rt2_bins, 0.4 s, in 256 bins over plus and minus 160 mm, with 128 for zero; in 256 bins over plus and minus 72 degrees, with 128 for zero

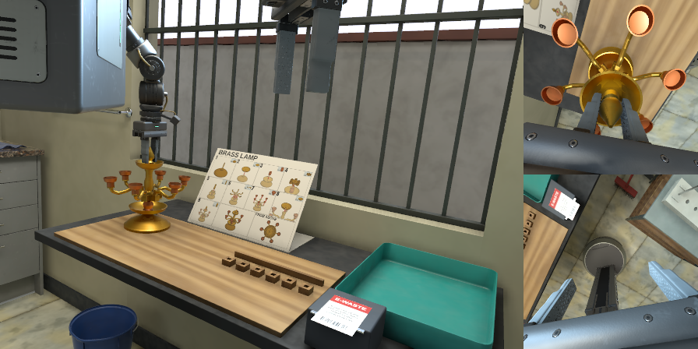R 350 -164 466, 0 0 -100, 0 -100 0, 110. L 154 680 240, 0 0 -100, -60 -80 0, 29. Camera 215 -570 437, 24 95 -18, 97 -23 8

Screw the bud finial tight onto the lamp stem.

0 128 128 128 128 128 128 0 127 128 128 128 128 128 115
